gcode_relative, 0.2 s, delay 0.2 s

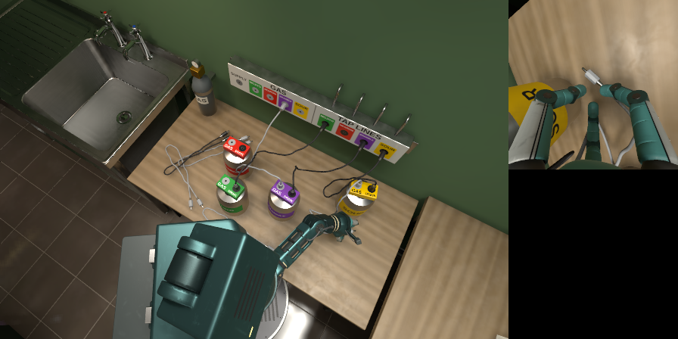R 474 214 61, 40 5 -91, -91 -11 -41, 26, tips 0 -22 152, 18 10 152, -18 10 152. Base. Camera 113 -41 1293, 1 41 -91, 100 -8 -2

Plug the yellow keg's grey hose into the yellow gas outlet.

G91 G1 X4.8 Y-1.4 Z-7.1 A0.0 B0.0 C0.0 S25.6
